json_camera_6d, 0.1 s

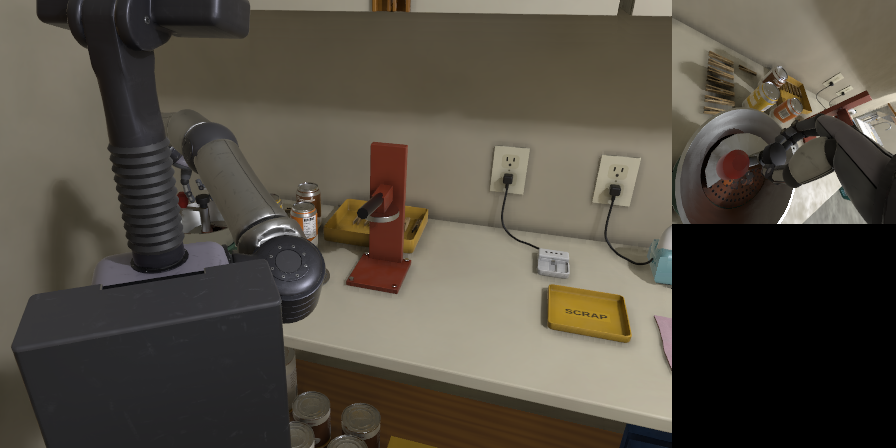R -305 -64 1240, 2 90 44, 92 -19 35, 31, tips 13 18 105, 20 61 105, 5 61 106, -8 34 55. Base. Camera 671, -2 -90 -44
{"arm": {"position": [-0.305, -0.064, 1.240], "rotation": [-0.397, -0.400, 0.826, 0.918, -0.190, 0.349], "gripper": 0.031, "thumb": [0.013, 0.018, 0.105], "index": [0.020, 0.061, 0.105], "middle": [0.005, 0.061, 0.106], "ring": [-0.008, 0.034, 0.055]}, "base": [0.000, 0.000, 0.000]}

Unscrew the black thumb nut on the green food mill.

{"arm": {"position": [-0.304, -0.064, 1.240], "rotation": [-0.421, -0.394, 0.817, 0.907, -0.199, 0.371], "gripper": 0.012, "thumb": [0.013, 0.024, 0.105], "index": [0.020, 0.056, 0.105], "middle": [0.005, 0.055, 0.106], "ring": [-0.008, 0.033, 0.055]}, "base": [0.000, 0.000, 0.000]}
